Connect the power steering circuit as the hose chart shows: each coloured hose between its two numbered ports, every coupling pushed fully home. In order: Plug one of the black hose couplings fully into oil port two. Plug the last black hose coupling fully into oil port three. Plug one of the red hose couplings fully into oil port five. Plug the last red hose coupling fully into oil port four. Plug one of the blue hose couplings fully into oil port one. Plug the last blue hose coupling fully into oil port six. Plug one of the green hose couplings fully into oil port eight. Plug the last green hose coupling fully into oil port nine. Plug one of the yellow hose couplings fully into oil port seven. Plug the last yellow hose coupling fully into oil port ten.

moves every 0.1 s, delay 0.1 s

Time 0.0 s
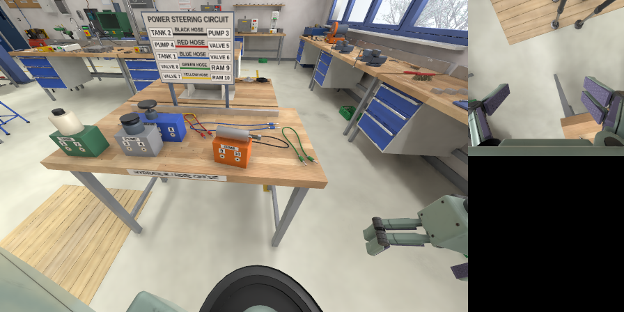C543 R580581271500600500407500537120e572555188 E522542

hold
B500501501
B500505503
B501510505
B501516507
B501520510
B501524513
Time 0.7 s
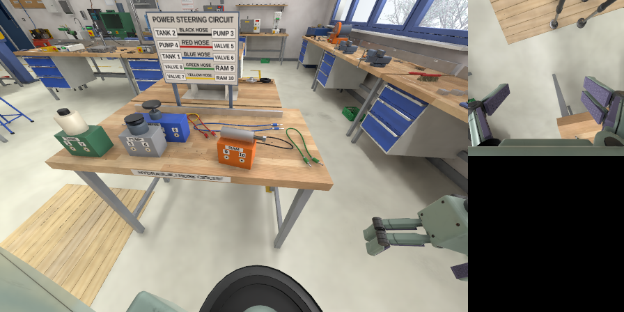C543 R580581271500600500407500537120e572555188 E522542

B502529515
B502533517
B502535518
B502538520
B502541520
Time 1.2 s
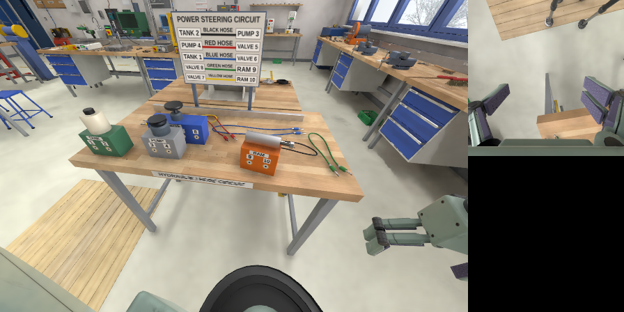C543 R580581271500600500407500537120e572555188 E522542

B502542521
B502543522
B503542522
B503543522
B502542522
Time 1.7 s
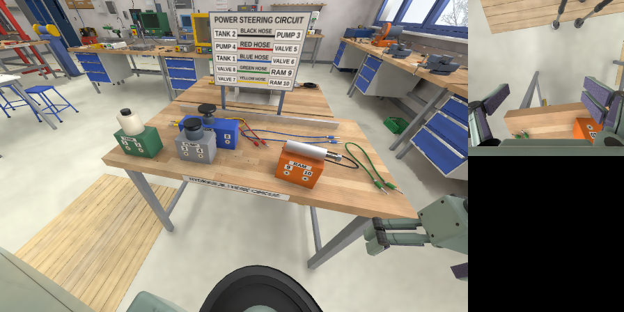C543 R580581271500600500407500537120e572555188 E522542

B502541521
B502539520
B502536519
B502533517
B502530515
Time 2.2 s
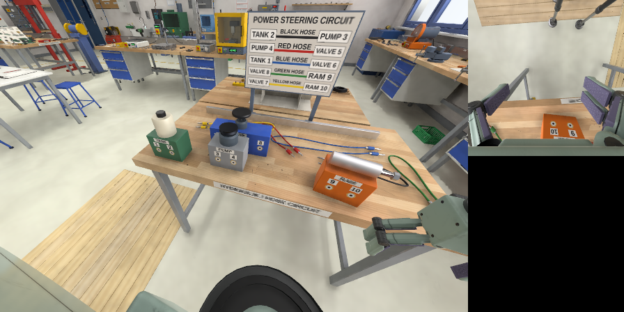C543 R580581271500600500407500537120e572554188 E522542

B501526513
B501521511
B501516509
B501512506
B501507503
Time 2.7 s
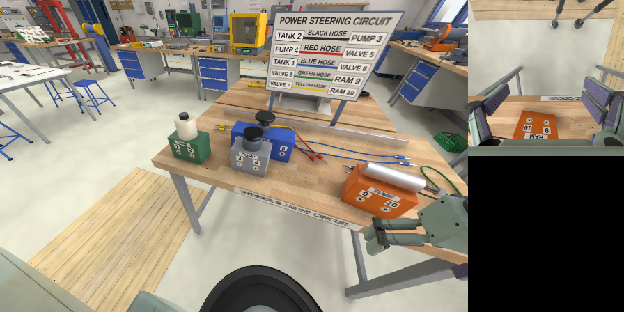C543 R580581271500600500407500537120e572555188 E522542

hold
hold
hold
hold
hold
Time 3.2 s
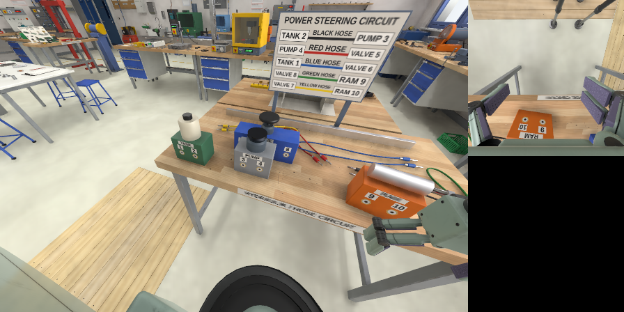C543 R580581271500600500407500537120e572555188 E522542

R489498513502501499488e494481502
R477496527504503498473e494469508
R469494536505503497500e500470516
R467493539506504497465e507478523
R466493541506504497500e518489532
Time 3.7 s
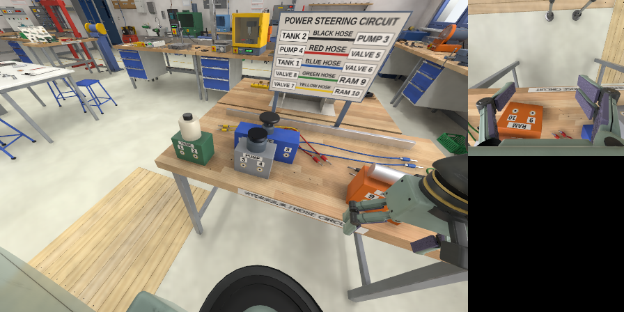C543 R570579283504600505409501541101e571545192 E522542

R465493541506504498466e520491537
R466494541506503498500e521493542
R465493541506503497469e522495548
R465493541507504497500e523501557
R465493541507504498472e520502562
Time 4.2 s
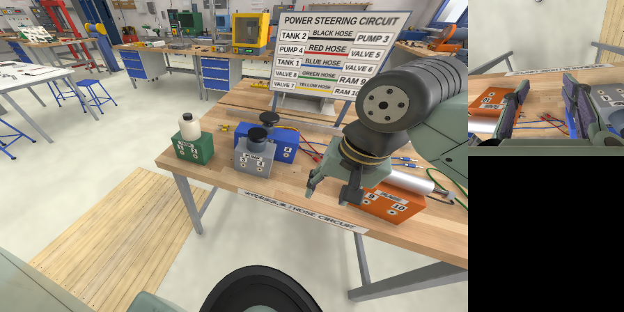C543 R552575305511598515412502547055e581539213 E522542

R466493541506504498500e510492559
R466494540506504497475e502488558
R465493541506504497500e499491562
R466493541506503497482e495493562
R466493541507503497500e490495563
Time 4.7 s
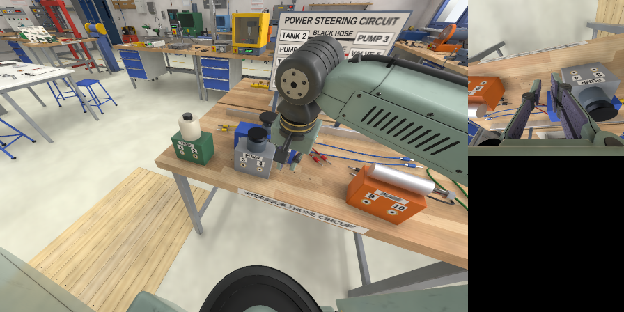C543 R533572327517596524416502554014e585535246 E522542

R465494540507504497489e485496560
R466495541506504497500e480497560
R466496541506504497500e476497556
R466497541506504496500e473499554
R466498541506503496500e469500551
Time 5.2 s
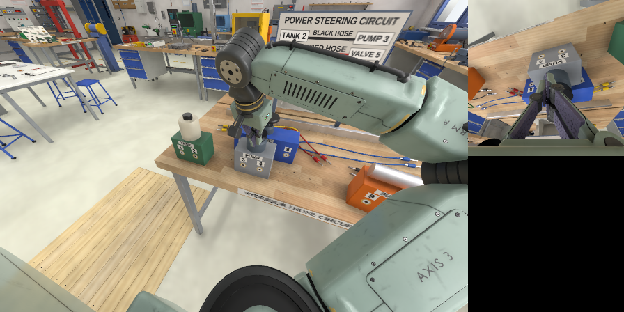C543 R515569349525591532420500561000e576532279 E522542

R470498537505503496500e469496539
R474499532505503497500e472500534
R476504529505503497500e476508533
R479512526504502497500e479509528
R485528520503501498500e486511520
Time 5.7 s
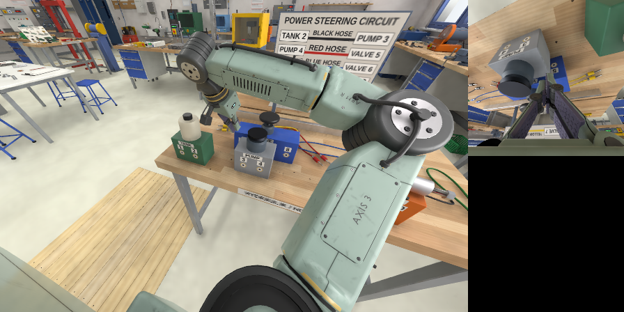C543 R499569367533587537424500565000e560532302 E522542

R489540514502501499500e493514516
R494538509502501499500
R497526506
R498515502
R499507501
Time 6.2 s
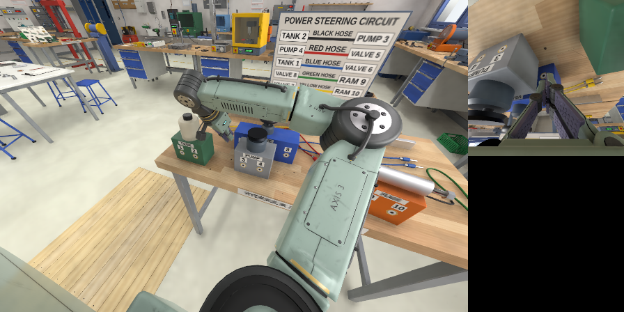C543 R495586373535585539426500567000e555539310 E522542

hold
hold
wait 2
R504509503
R507517507
R508521509
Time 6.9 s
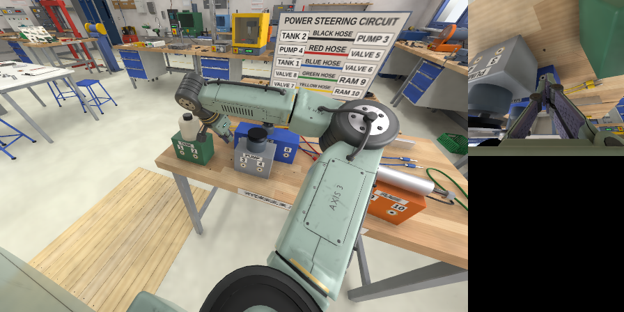C543 R495588373535585539425500567000e555540311 E522542

R508521509e504508501
R508520508
R508517508
R505510507
R503503506
